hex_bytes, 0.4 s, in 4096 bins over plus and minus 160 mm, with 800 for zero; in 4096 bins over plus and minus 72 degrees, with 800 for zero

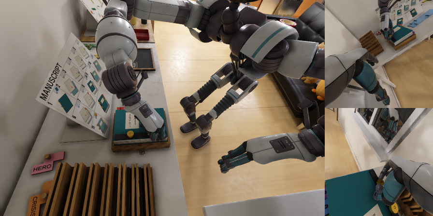R 0 532 302, 3 100 -2, 72 -3 -69, 8, tips 25 37 133, 27 76 135, 9 56 78. L 299 458 174, 0 100 0, 99 0 12, 119, tips 22 14 152, 30 -130 154, 6 -130 154. Base. Camera 614, 6 77 64, 100 -8 0

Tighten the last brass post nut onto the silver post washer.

8037F480D7FC802779ED27E575783E7ED88E83F800800800800800800800800800000800800800800800800800800800800800800
